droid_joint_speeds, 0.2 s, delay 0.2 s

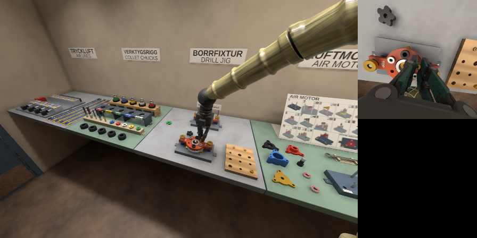R joints 148 19 23 112 -37 -51 68, 677 -161 99, -1 -1 -100, -50 -86 1, 10. Torso joints 503. Base. Head -2 31. Camera 140 -4 536, 86 -4 -51, -4 -100 0

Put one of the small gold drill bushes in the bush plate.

[-0.04, -0.03, -0.03, 0.03, -0.02, 0.09, 0.02, 1.00, 0.000, 0.000, 0.000, 0.00, 0.00, 0.00]
